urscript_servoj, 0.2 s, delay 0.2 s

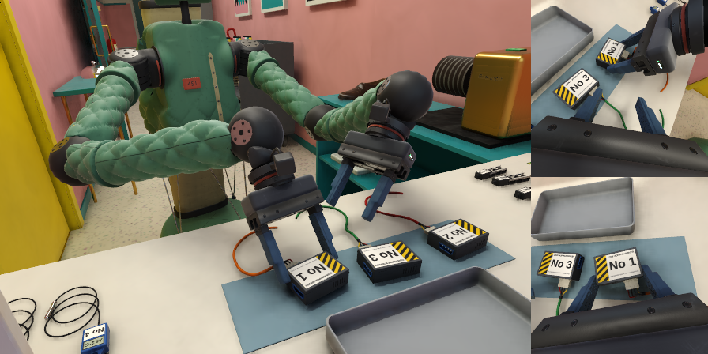R joints 72 28 -59 72 -137 72 -143, 1099 -204 28, 64 0 -77, 1 -100 0, 75. L joints 69 1 -30 52 64 -85 133, 1060 -87 67, 14 -67 -73, -98 -21 0, 60. Torso joints 430. Camera 1402 -429 343, -80 43 -42, 50 86 -5
servoj([1.2504, 0.4852, -1.0258, 1.2604, -2.3909, 1.2615, -2.4987]) # right
rq_move(82) # right
servoj([1.1987, 0.0168, -0.5200, 0.9136, 1.1190, -1.4889, 2.3142]) # left
rq_move(117) # left
set_torso([0.430])

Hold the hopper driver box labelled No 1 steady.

servoj([1.2195, 0.5433, -1.0044, 1.3448, -2.3033, 1.2243, -2.6328]) # right
rq_move(105) # right
servoj([1.1990, 0.0167, -0.5197, 0.9125, 1.1192, -1.4890, 2.3136]) # left
